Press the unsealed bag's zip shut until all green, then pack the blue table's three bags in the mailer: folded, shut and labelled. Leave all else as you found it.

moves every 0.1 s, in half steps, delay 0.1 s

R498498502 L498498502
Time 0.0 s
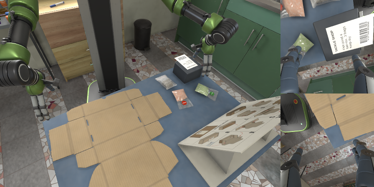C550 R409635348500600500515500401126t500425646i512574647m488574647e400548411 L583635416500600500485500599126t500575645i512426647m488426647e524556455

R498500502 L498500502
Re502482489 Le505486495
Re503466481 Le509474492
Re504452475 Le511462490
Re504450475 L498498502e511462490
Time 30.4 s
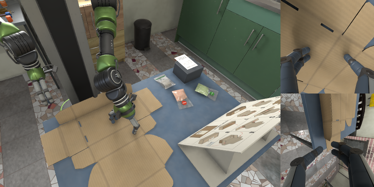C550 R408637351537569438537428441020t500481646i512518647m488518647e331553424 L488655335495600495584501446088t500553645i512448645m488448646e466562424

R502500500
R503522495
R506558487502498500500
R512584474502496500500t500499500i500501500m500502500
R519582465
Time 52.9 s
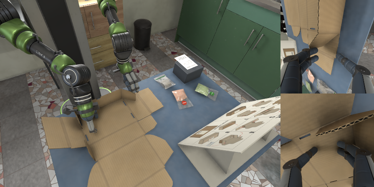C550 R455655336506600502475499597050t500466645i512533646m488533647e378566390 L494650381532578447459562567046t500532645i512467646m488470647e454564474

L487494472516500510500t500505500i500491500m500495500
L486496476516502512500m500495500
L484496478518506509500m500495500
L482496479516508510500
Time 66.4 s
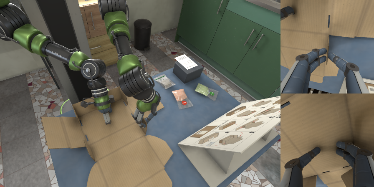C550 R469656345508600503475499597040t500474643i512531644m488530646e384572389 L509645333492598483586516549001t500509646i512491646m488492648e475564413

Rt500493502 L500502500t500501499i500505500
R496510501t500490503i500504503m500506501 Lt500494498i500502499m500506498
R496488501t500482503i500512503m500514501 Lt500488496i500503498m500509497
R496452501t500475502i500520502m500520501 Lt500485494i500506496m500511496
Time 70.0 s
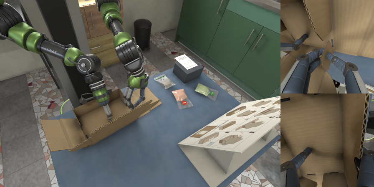C550 R464656352502600498448503585087t500450645i512554645m488554646e376573392 L497645353483583447587538532000t500505644i512490648m488492648e462574455

hold
Rt500499500m500496501 Lt500493498i500513494m500516493
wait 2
R498518498503504504500
R498518498505502505500
R498518498507502507500t500499501 L498514500
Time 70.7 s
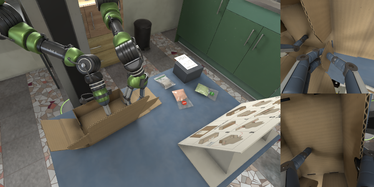C550 R464656352502600498448502585087t500450645i512554646m488554646e376573392 L496646354483583447587538532000t500506645i512490648m488492648e461574456

R498518498509502509500 L498520502
L496524503
L497526505t500494498i500514493m500516492
R498520498509502507500 L496528503
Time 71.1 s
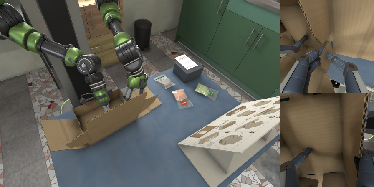C550 R464656353500600499448501585086t500449645i512551646m488553646e377573392 L496647354483583447587539532000t500505644i512489648m488492648e461574456

L498528502
hold
L500518498
hold
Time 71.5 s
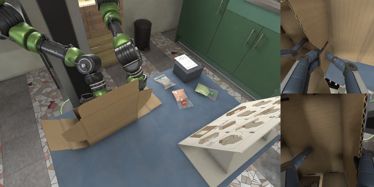C550 R464656353501600500448501585086t500449645i512551646m488552646e377573392 L495649355483583447587539532000t500505644i512489647m488491647e461574457

hold
hold
L503496495502494502500t500493497i500518491m500520490
L503482495504488501500t500491496i500517492m500518491
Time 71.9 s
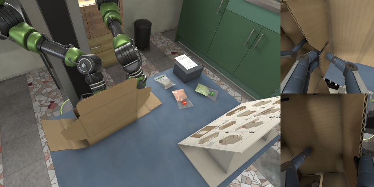C550 R464656353501600500448501585086t500449645i512551646m488552646e377573392 L495649356483583447587539532000t500505644i512489647m488491647e461574457

L505474495507486503500t500497499i500505498m500506498
L503472495507488503500t500499500i500498501m500499500
L505476495506492501500t500501500i500496501m500497500
L505482493508494501500t500501499i500495500m500497499
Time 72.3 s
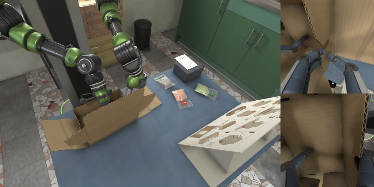C550 R465656352501600499448501585086t500450645i512551646m488553646e377574392 L496646355485584448584538539000t500507645i512490647m488491648e461574456

L506488489508496499500t500503499i500495499m500496499
L508488487508498499500t500504499i500497499
L508466487508498499500t500512501i500491500m500491500
L510438486t500514501i500491500m500490500
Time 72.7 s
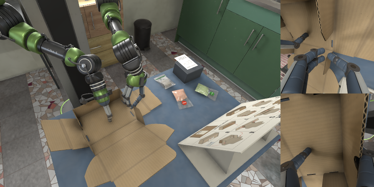C550 R465656352501600499448501585086t500450645i512551646m488553646e377573392 L497643354487586451583536543007t500510644i512485647m488486647e462574454

L513420492506498499500t500511501
L516418501506496501500t500504500i500499499m500498499
L528436520499486504500t500509500i500493499m500492499
L534458535488468512500t500516501i500485500m500485500
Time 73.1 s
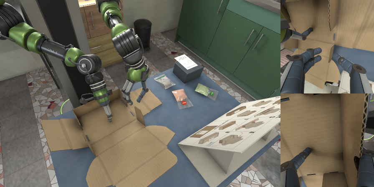C550 R465656352501600499448501585086t500449645i512551646m488553646e377573392 L498632353488588454582534545028t500523645i512477647m488478647e463574452

L528486536472438525500t500523500i500477500m500477500
L516500524457410535500t500526500i500473500m500473500
L504510512452390542500t500527500i500472500m500472500
L501512504453382546500t500526500i500477500m500474500
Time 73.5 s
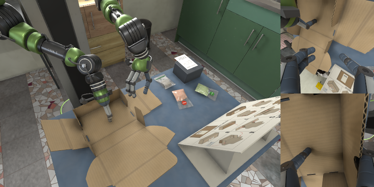C550 R465656352501600499448501586086t500449645i512551646m488553646e377573392 L503626358494580440562550561071t500545646i512457647m488457647e460574459

L500512502459378547500t500522499i500482500m500482500
L500512500461378549500i500486499m500487499
L500512498468378552500
L500510498472378553500
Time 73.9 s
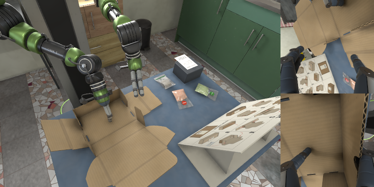C550 R465656352501600500448501586086t500449645i512551646m488553646e377573392 L503628358523564427498575566126t500574645i512430647m488429647e457573466

L501508496477376556500
L501508496481376560500
L501510494486376561500
L503508493490378562500
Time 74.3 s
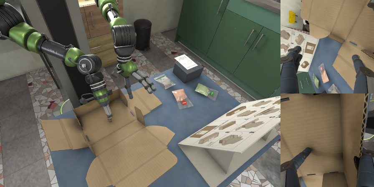C550 R465656352501600499448501586086t500449645i512551646m488553646e377573392 L504629358550566444437572529126t500575645i512426646m488426647e458573465

L505508493494380566500
L507506495497382569500
L509506494500382573500
L509506494502384575500
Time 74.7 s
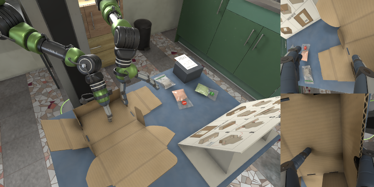C550 R465656352501600499448501586086t500449645i512551646m488553646e377573392 L505631358550584478415543471126t500575645i512426646m488426647e461574456

L512506496506386576500
L512508496507388580500
L512508498509392584500
L512510500512394587500
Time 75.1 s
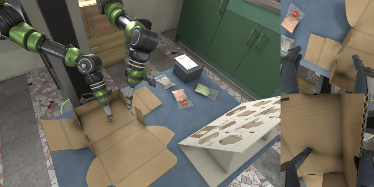C550 R465656352501600499448501586086t500449645i512551646m488553646e377573392 L505632358514599503441511420126t500575645i512426646m488426647e466573446

L512510502514398589500
L512512502515400591500
L512512502515402595500
L511512502513408595500
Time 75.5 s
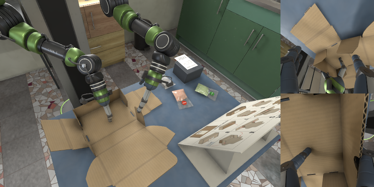C550 R465656352501600499448501586086t500449645i512551646m488553646e377573392 L506633359460592502496501400126t500575645i512426646m488426647e474572440

L509510503511426577500
L506508501507448554500
L502506500505472530500
hold
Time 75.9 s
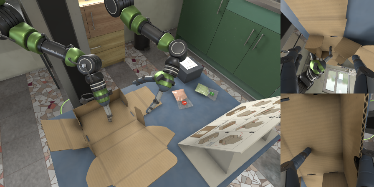C550 R465656352501600499448501586086t500449645i512551646m488553646e377573392 L507634359426564480538515409126t500575645i512426646m488426647e479571439

hold
hold
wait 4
L500502498
hold
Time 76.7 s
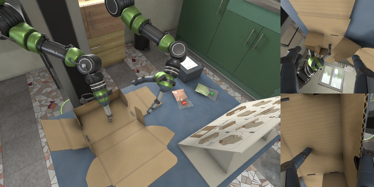C550 R465656352501600499448501586086t500449645i512551646m488553646e377573392 L507635359423560477541519411126t500575645i512426646m488426647e479571439

hold
Lt500501500i500499500m500498500
Lt500509496i500491496m500491496
Lt500518489i500481489m500481489
Lt500523484i500476484m500476484
Lt500519486i500480486m500480486
Lt500512491
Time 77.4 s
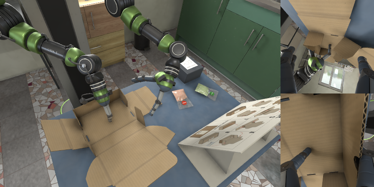C550 R465656352501600499448501586086t500449645i512551646m488553646e377573392 L507635359423560477541519411126t500591636i512410638m488410638e479571439

hold
Lm500498498
hold
L499518496t500490506i500509505m500509505
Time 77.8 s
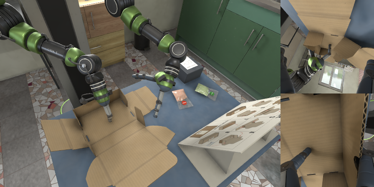C550 R465656352501600499448501586086t500449645i512551646m488553646e377573392 L507635359423560477541518411126t500603627i512398629m488398629e479571439

L497546492500502500500t500487509i500513508m500513508
L496574488i500512507m500512507
L496590487t500498501i500504502m500505503
L491584483t500497502i500503502m500503502
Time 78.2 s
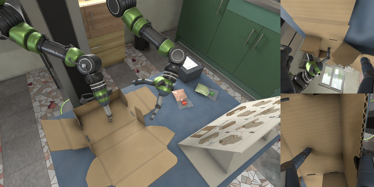C550 R465656352501600499448501586086t500449645i512551646m488553646e377573392 L506642358423560478540518410126t500592635i512410636m488410636e481571437

L483566481500502498500t500494503i500503501m500502501
L470540475t500497502i500502501
L461520470t500494503i500504502m500504502
L460502476496500501500t500490505i500507504m500508504
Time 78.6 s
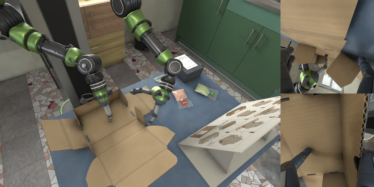C550 R465656352501600499448501586086t500449645i512551646m488553646e377573392 L503653354423560478540518410126t500588637i512413638m488412637e487568431

L468488489487500506500t500485507i500511506m500511506
L475480508476502512500t500505497i500496498m500496498
L475478522468502515500t500509495i500494497m500493497
L471482533466500514500t500512494
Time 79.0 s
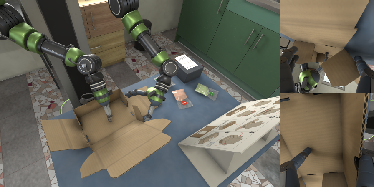C550 R465656352501600499448501586086t500449645i512551646m488553646e377573392 L497651353421555474539512409126t500583640i512417640m488417640e484569432

L468486538469496509500t500507496
L471490533476494504500
Lt500501500
L491498508t500498502
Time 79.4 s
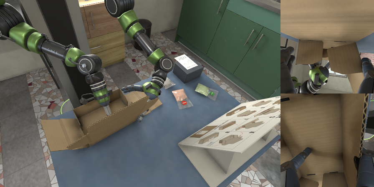C550 R465656352501600499448501586086t500449645i512551646m488553646e377573392 L493649359419546463541499409126t500594633i512413638m488412638e479571439

Lt500496503
L498500500t500495504
Lt500494504
Lt500493504
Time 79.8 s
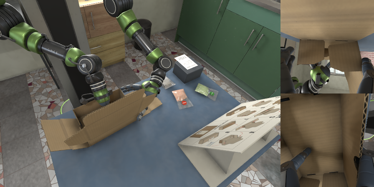C550 R465656352500600499448501586086t500449645i512551646m488553646e377573392 L492648359419546462542498409126t500594634i512413638m488412638e477572441

Lt500493504
Lt500493504
hold
L496502501500500500500t500494503
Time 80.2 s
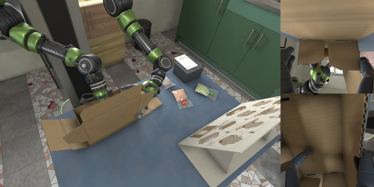C550 R465656352500600499448501586086t500449645i512551646m488553646e377573392 L492648359420545462542498409126t500590636i512413638m488412638e477572441

L488502502498492502500
L480500501499484504500t500497501i500503502m500505503
L477500498500478502500t500501500i500504503m500506504
L481500493500478502500t500502499
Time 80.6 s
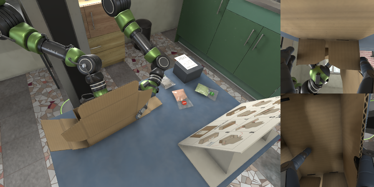C550 R465656352501600499448501586086t500449645i512551646m488553646e377573392 L491648359421544457547498412126t500589636i512414639m488414639e475572443

L487502492500484500500i500501501m500501500
L493502493t500486507i500507503m500510504
Lt500472512i500519507m500521508
L499502494t500461513i500529509m500530510
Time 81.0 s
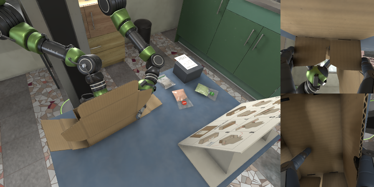C550 R465656352500600499449501586086t500449645i512551646m488552646e377573392 L489648359425544450554498416126t500589636i512415640m488415639e470573447

L499502494i500529509m500530510
Lt500468510i500529509
Lt500469510i500530509m500531510
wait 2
R494506503
R493492505
R491474508
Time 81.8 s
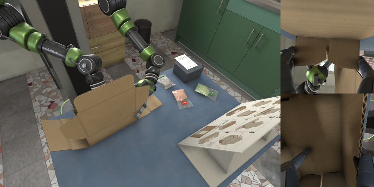C550 R465656352500600500449500586086t500448645i512550646m488552646e377573392 L489648358425544450555498416126t500584638i512417640m488416640e469573447

R491458508t500500501i500503500m500502500
R493460507t500498500 Lt500470510i500531509
hold
Ri500502500
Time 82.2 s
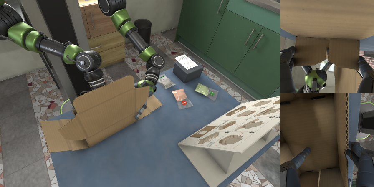C550 R464651353498600503449496586087t500447646i512551647m488552646e376574392 L489648357425544450554498416126t500584638i512417640m488417640e469573447

hold
R500500500
hold
R498476500t500508500i500491500m500491500
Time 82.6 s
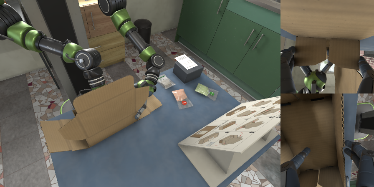C550 R463650354498600503449496586090t500446646i512553647m488552646e375574393 L489648358425544450554498416126t500585638i512417641m488417640e469573447

R498436500t500512500i500488500m500488500
R496400499500502500500t500512500i500488500m500488500
R491386493502506500500t500503500i500498500m500498500 Lt500471510m500531510
R481396483508516497500t500510499i500492500m500492500
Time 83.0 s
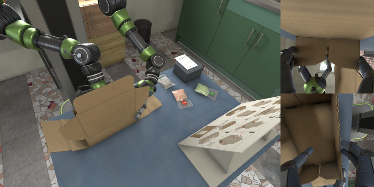C550 R463642353498600503449496586069t500456646i512543647m488542646e374574393 L489648358425544450554498416126t500585638i512417641m488417640e469573447

R466416467513528492500t500507500
R449442449520542487500t500512500i500488500m500488500
R433462436526554484500t500505500i500496500m500496500
R423476425530562483500t500516496i500488498m500488498
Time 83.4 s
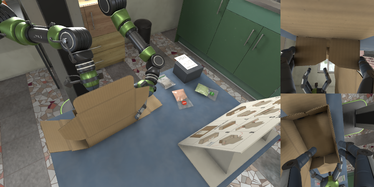C550 R459626349503599510461492592053t500465645i512535647m488535647e371574394 L489648358425544450554498416126t500585638i512418641m488418641e469573447

R420482422529566481500t500503500i500495500m500496500
R418486420531568481500t500509498i500492499m500492499
R418486422531568481500t500496502i500501501m500501501
R418484422531568481500
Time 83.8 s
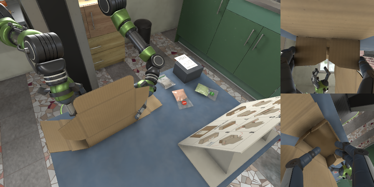C550 R447623336520595523495477597036t500474644i512527646m488527646e368574395 L489648358425544450554498416126t500585638i512418641m488418641e469573447

R418486422529566481500
R416486422529566481500i500501500
R416486422531566481500
R419490426530564483500
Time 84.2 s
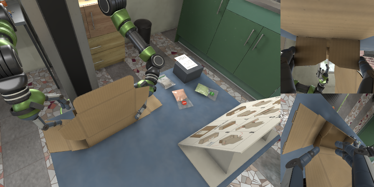C550 R434620323541587528528459587040t500471646i512528647m488528647e369574395 L489648358425544450554498416126t500585638i512418641m488418641e469573447

R424502429528560483500
R429522439524548486500 Lt500472509i500531509
R437550447518536487500
R447574458513520490500
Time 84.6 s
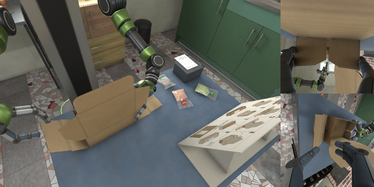C550 R421620311559577524550441564040t500471646i512528646m488528647e370574390 L489648358425544450554498416126t500586638i512418641m488418641e469573447

R456596469509510492500
R477592485t500503500i500498500m500498500
R507574507t500509498i500494499m500493499
R535542527498500502500t500501500i500499500m500499500
